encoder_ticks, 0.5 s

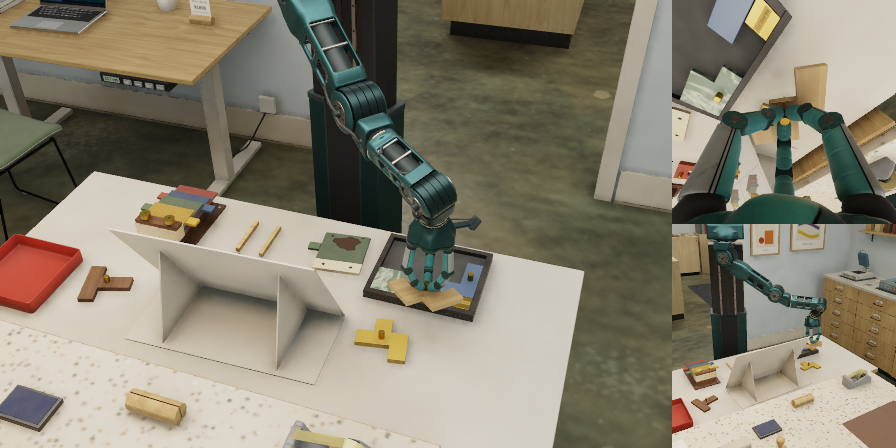R joints -70 50 37 20 -112 43, 242 490 968, 15 6 -99, 85 51 16, 6, tips 0 -10 151, 9 5 152, -12 7 152. Torso joints 809. Base. Camera 1158 1113 1995, -57 -54 -62, -66 75 -4
1254,2621,2474,2271,771,2537,6,0,-10,151,9,5,152,-12,7,152,809,0,0,2048

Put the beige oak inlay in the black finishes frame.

1224,2401,2815,2471,872,3034,22,0,11,137,-23,-10,127,21,-9,124,809,0,0,2048
